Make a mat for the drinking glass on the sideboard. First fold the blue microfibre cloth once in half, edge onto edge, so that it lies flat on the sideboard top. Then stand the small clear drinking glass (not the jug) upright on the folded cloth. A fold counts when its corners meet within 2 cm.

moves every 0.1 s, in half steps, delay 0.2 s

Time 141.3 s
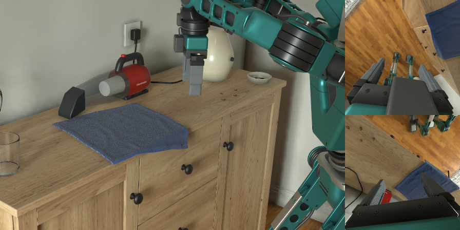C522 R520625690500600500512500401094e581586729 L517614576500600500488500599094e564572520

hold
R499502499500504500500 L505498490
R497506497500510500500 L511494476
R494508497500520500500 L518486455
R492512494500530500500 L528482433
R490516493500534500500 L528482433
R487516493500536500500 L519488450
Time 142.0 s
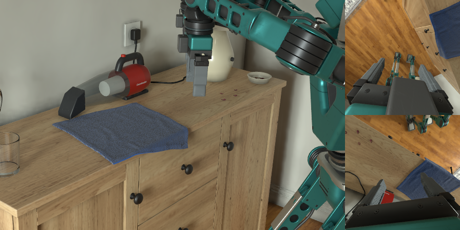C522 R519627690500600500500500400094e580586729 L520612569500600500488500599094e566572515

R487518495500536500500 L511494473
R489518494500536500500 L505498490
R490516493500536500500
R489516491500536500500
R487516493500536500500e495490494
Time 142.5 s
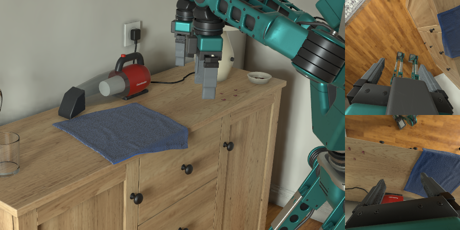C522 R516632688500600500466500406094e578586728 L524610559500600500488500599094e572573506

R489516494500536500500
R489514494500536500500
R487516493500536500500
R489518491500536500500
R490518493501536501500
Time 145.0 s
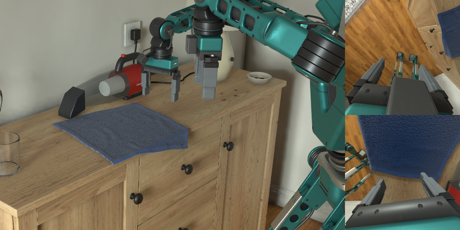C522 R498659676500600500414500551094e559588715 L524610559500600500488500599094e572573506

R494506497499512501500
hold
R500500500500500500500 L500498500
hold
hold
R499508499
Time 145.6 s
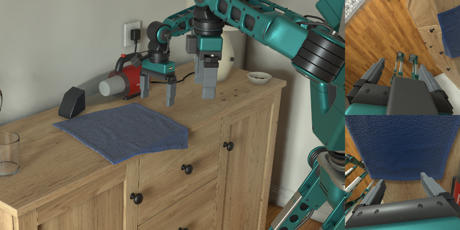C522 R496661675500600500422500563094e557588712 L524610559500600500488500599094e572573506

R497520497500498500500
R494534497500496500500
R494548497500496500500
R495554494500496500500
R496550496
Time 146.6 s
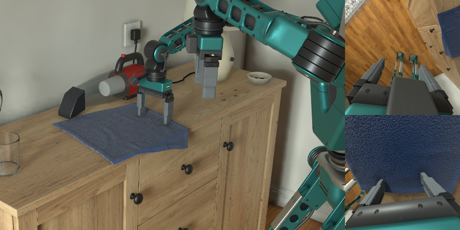C522 R494675674500600500420500560094e553594709 L524610559500600500488500599094e572573506

R503512527501488499500
R505512534501486499500
R509512538501488499500
R516512543501490499500
R525512547e529512533
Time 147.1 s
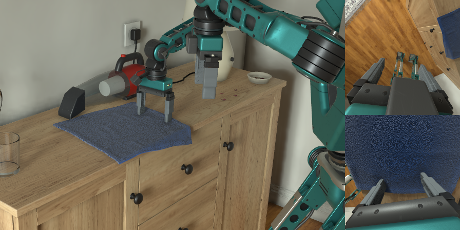C522 R494675677499600500416500554094e554595712 L524610559500600500488500599094e572573506

R532512552503496497500e536512538
R535512552
R538512552
R538512552
R537512553
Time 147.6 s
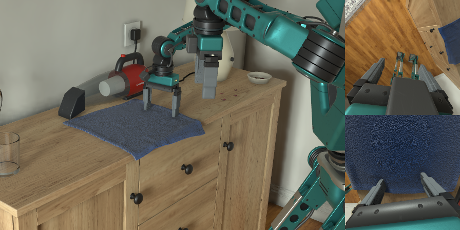C522 R500675689499600500412500548094e562596720 L524610559500600500488500599094e572573506

R538512552
R538512552
R537512551501498499500
R531512542e538518522
R523512533
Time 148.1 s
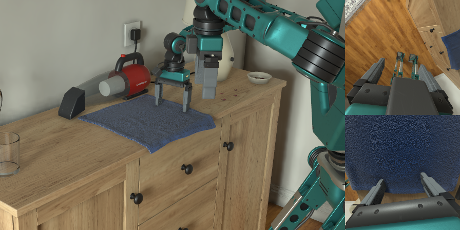C522 R509675701499600500412499548094e574598728 L524610559500600500488500599094e572573506

R515512522
R510512513
hold
hold
R505510506
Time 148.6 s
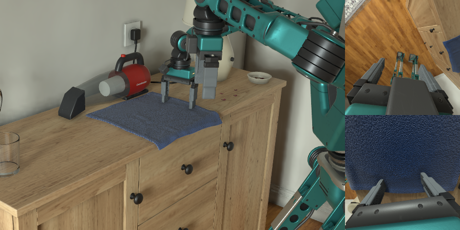C522 R513675707499600500412499547094e580600732 L524610559500600500488500599094e572573506

R505502506
R504488504
R503466497
R499448484503502503490
R496454460508504512481
R492468433512504519500
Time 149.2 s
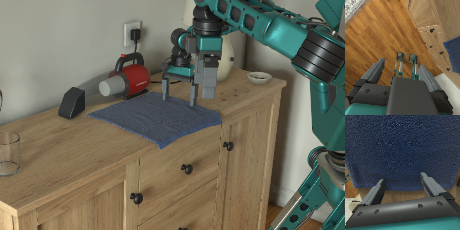C522 R514672708500600500412500547094e582600732 L524610559500600500488500599094e572573506

R490482413513504523500
R489490401516506526500
R489492398516508526500e439476461
R489492398516508526500e429472451
R490492399518506527500e423476438
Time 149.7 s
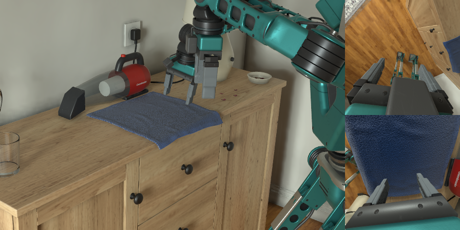C522 R512664689483598513416478550075e576597729 L524610559500600500488500599094e572573506

R490492396516506529500e418480421
R490492396515508527500e415486401
R490492399516508526500e421488393
R490498402515506525500e430496382
R490506405513506523500
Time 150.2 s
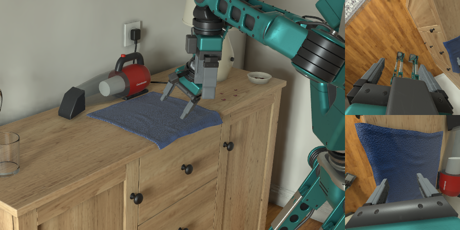C522 R508661660460586530429450549075e553591709 L524610559500600500488500599094e572573506

R493524411512504519500
R494540421508502514500
R495538442505502509500
R497528462503500506500
R498514480500500503500
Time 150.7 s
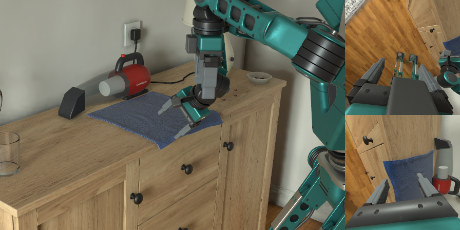C522 R505666635446572543443431544075e538595678 L524610559500600500488500599094e572573506

hold
R500500500
hold
R499502501500500500503
R491510503
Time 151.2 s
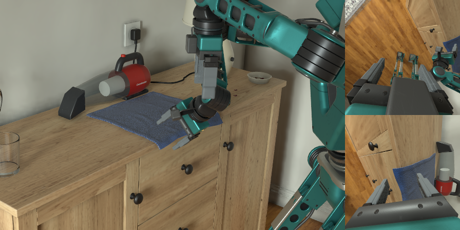C522 R505669629445571544445429544075e537598671 L524610559500600500488500599094e572573506

R483520505
R474532508500498500500
R467536512
R464530517
R467518520
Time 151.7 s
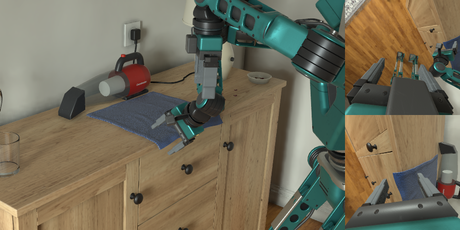C522 R500675631444571544444429543078e536600671 L524610559500600500488500599094e572573506

R474508516
R483504511500500500487
R496500504
R506496497500500500474
R507494493
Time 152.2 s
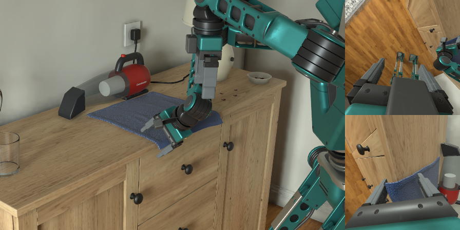C522 R493678635444571544444429543075e537603673 L524610559500600500488500599094e572573506

R507494493500500500478
R507494493
R507488493499500501482
R507484493
R507480493501500501490
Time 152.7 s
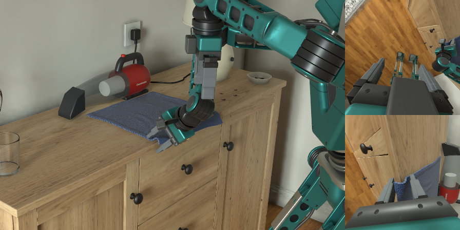C522 R496679633445571543444430544037e537603673 L524610559500600500488500599094e572573506

R506484495503500500490
R509498495501500499490
R507494496501500499481
R506492497
R501494501
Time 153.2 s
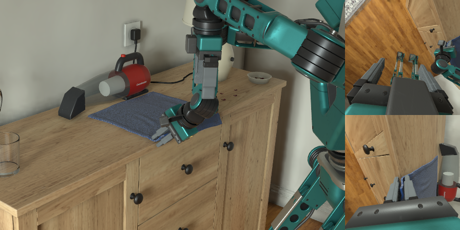C522 R498675632444571544445429544011e536602672 L524610559500600500488500599094e572572506

R497496503
R494496505
R491492505
R487486510
R486480511
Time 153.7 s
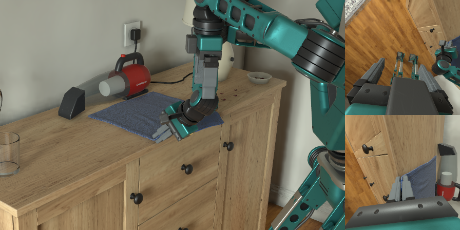C522 R497673632444571544444429543007e537601673 L524610559500600500488500599094e572573506

R490486507
hold
R500500500
hold
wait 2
R497486503497500500500
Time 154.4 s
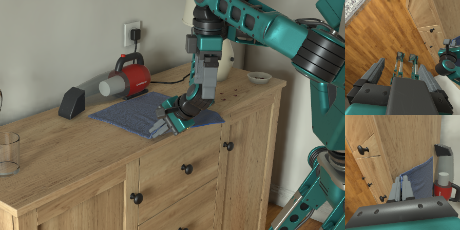C522 R495670634444571544444429543007e537598675 L524610559500600500488500599094e572573506

R490470507496500498500
R480452514493498496500
R471440522490498493500e514458541
R459434530487498493500
R449434537483498491500
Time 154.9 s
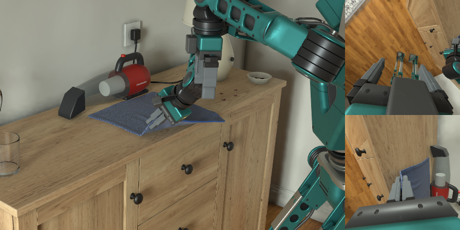C522 R492664636445573541443431545007e538595679 L524610559500600500488500599094e572573506

R441448545481496488500 L500500500
R433462549478496488500
R429482550476496487500
R428502552476494487500
R431524549478494488500
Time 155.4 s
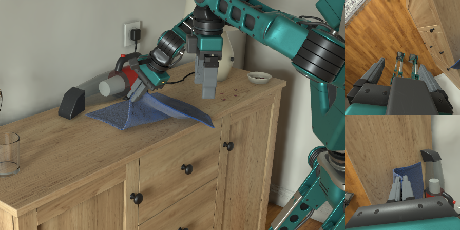C522 R478649647452583527436445554007e544588693 L524610559500600500488500599094e572573506

R436538546479496489500
R445548541483498491500
R451554535487498493500
R458554528490496495500
R465552524492498497500
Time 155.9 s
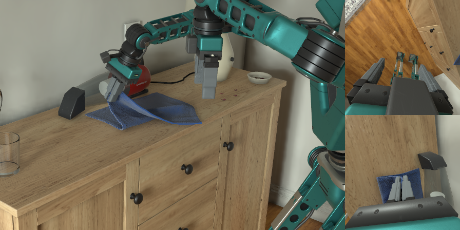C522 R459657662462592506428466561007e544597695 L524610559500600500488500599094e572573506

R475544518
R484538512499500499500
R491528505
R494518503500500500519
R497510500
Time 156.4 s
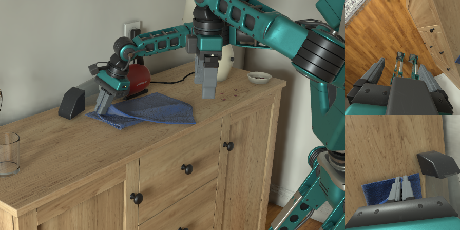C522 R451670667464593501427472562007e541606689 L524610559500600500488500599094e572573506

hold
hold
hold
hold
hold
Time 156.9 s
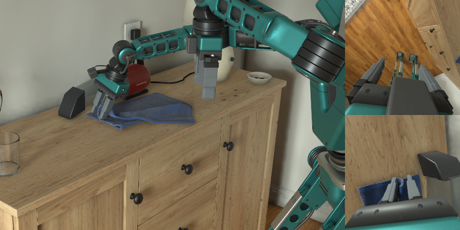C522 R451671667464593501427471562026e540608687 L524610559500600500488500599094e572573506

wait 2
R500490500
R501476501
R504456502
R508440500500500500516
R528440501500504497500
R554452504499510493500
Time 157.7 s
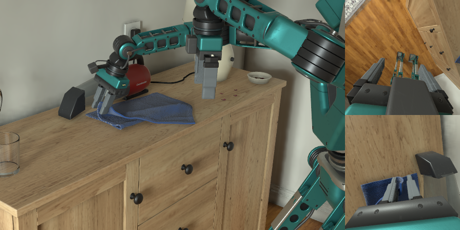C522 R451666667464593501427471562026e541605689 L524610559500600500488500599094e572573506

R580476507499516487500
R600496507498520483500e536474562
R612506508498522483500
R614508508498524483500
R614508508496524481500
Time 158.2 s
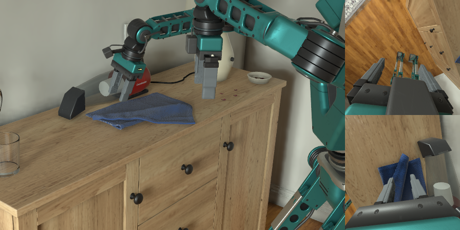C522 R468656668472596503432478570042e548596703 L524610559500600500488500599094e572573506

R614508508498522480500
R613512506499522482500
R610516506498522483500
R605526506498518486500
R593534506498514489500e537510534
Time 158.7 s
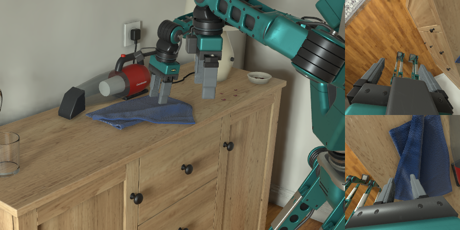C522 R499658670488599506446488583042e559596717 L524610559500600500488500599094e572573506

R571532505499510490500e529508525
R547526503e517504512
R523514501500502497500e508502506
R507502499e503502503
hold
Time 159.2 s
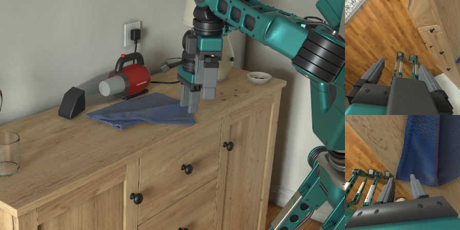C522 R521666671497600505455494589042e568598725 L524610559500600500488500599094e572573506

hold
hold
R500500500
R500506500
R500514500500502500500
R501524499
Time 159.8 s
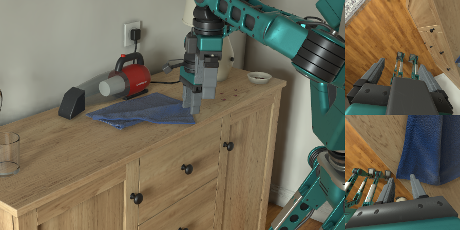C522 R522666671497600505456494589042e569598725 L524610559500600500488500599094e572573506

R502534496499504499500
R500536497499504499500
R501530499
R501522499
R500514500
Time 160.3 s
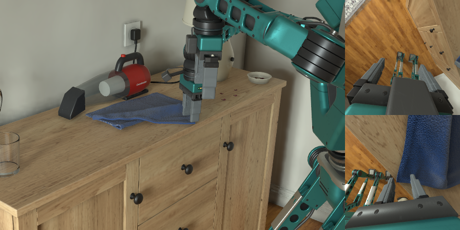C522 R523673670498600504458495591042e567601724 L524610559500600500488500599094e572573506

R499506501500502500490
R497506503
R497506506500500500490
R498504504500498500490
R500506503499498499490
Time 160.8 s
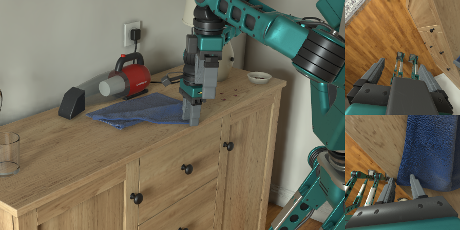C522 R522676670498600505459495591036e567601724 L524610559500600500488500599094e572573506

R500506503499500499490
R500506506499500499490
R500506506499500499492
R500506506499500499494
R500506506
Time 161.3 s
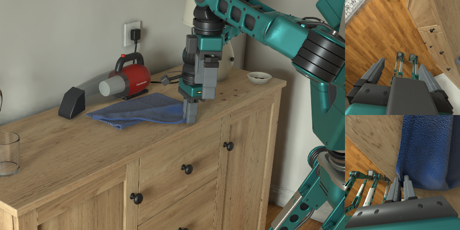C522 R522676671498600505458494591012e567602724 L524610559500600500488500599094e572573506

hold
R498506507
R498504507
R500498506
R500488506
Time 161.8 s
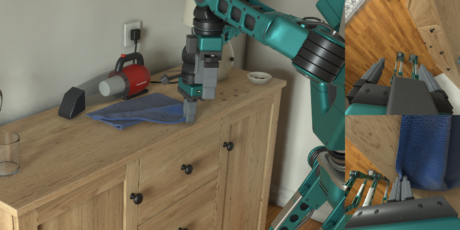C522 R521675672498600504458495591005e568602725 L524610559500600500488500599094e572573506

R498474507
R497474506
R499486501
hold
hold
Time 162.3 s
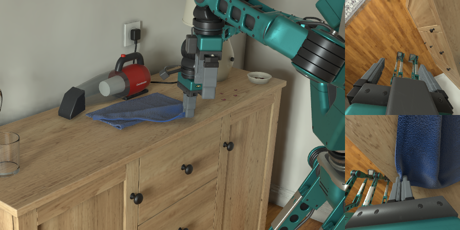C522 R521671674498600504458495591005e569601726 L524610559500600500488500599094e572573506

hold
R496488507
R491474517501500501500
R486456532503500503500
R480444546504500504500
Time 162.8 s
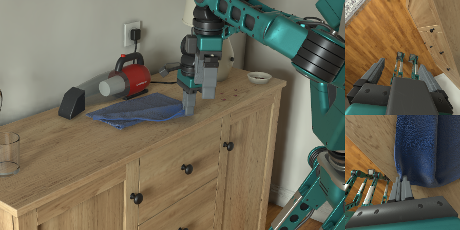C522 R520669675498600505458495591005e570600726 L524610559500600500488500599094e572573506

R474442560503500506500
R468448571503500506500
R465462580504500507500
R462478585505500509500e521498511
R462500585505500509500e520496509
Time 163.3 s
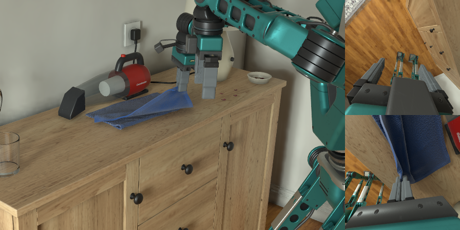C522 R514654691493599507459490591005e576598730 L524610559500600500488500599094e572573506

R462518582505500509500e515502508
R465532577504500507500e507512504
R470542567503500506500
R474546557503500506500
R479548550504500504500
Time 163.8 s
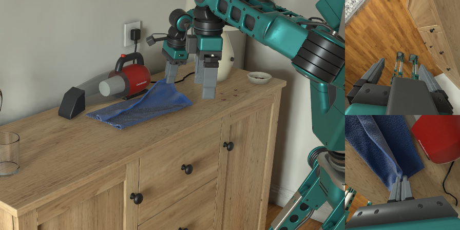C522 R504658714486598511460484590005e581599732 L524610559500600500488500599094e572573506

R483544538
R489536524
R494526514
R497516508501500501523
R498508504
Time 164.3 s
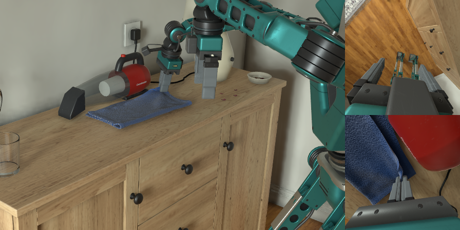C522 R500670724484598513460482590005e579602731 L524610559500600500488500599094e572573506

hold
hold
hold
hold
hold
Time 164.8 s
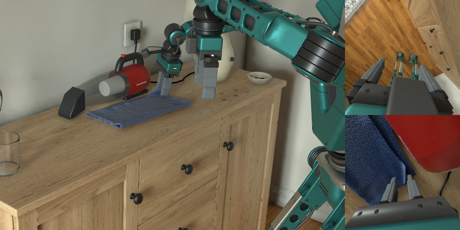C522 R499671725484598513460481590028e579602731 L524610559500600500488500599094e572573506

R500490500
R500476500
R499452496499500501500
R498434489497500503532
R485424473493498510500
R473426460490498515500
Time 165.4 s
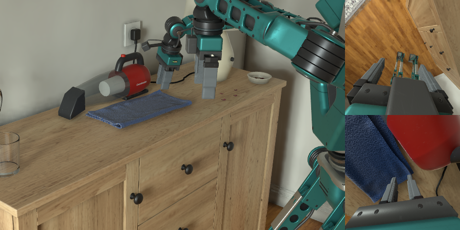C522 R499663724483598513460481590028e580601732 L524610559500600500488500599094e572573506

R473442462490500515500
R480460470493500513500
R489480483496500507500
hold
hold
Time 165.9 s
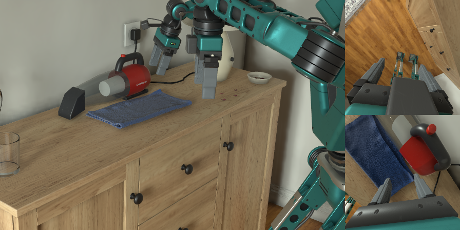C522 R493648716471596505462483591060e580599732 L524610559500600500488500599094e572573506

hold
R499504501501492499480
R500506503501486499500
R501508504503478497500e503492500
R503512506507470496500e500496500
R503512506507464496500e500502500
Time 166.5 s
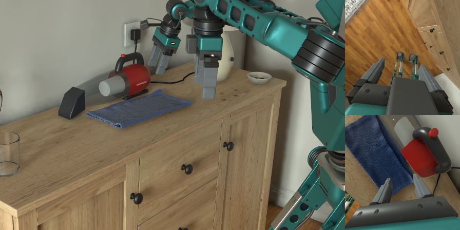C522 R493648716471596504458483589056e580599732 L524610559500600500488500599094e572573506

R504514507507464496500
R503512509507466496500
R503512506507464496500
R501512504507464496500
R501512507507466496500
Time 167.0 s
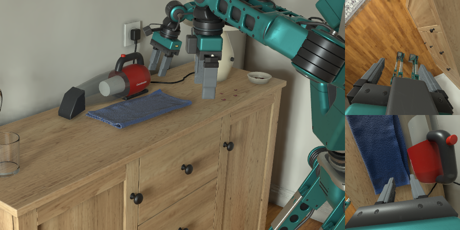C522 R494651718474597501430480569040e580599732 L524610559500600500488500599094e572573506

R504512507506466495500
R504514507506464495500
R501514507507464496500
R501512507507464496500
R504512507507466496500
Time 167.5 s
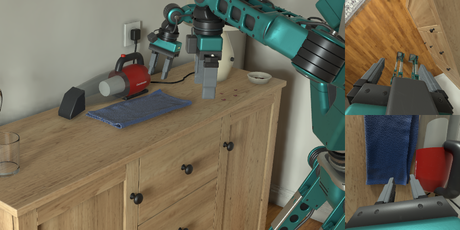C522 R495655719478598500412480543040e579600731 L524610559500600500488500599094e572573506

R504512507507466496500
R503512509509464495500
R501512507509464495500
R503514506507464496500
R504514507507466496500
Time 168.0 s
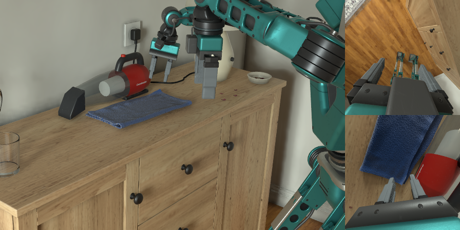C522 R495658721482598500402482509040e578600730 L524610559500600500488500599094e572573506

R503512509507466496500e493494496
R503512509506464495500
R503510509507464496500
R504512507507464496500
R501512507507466496500
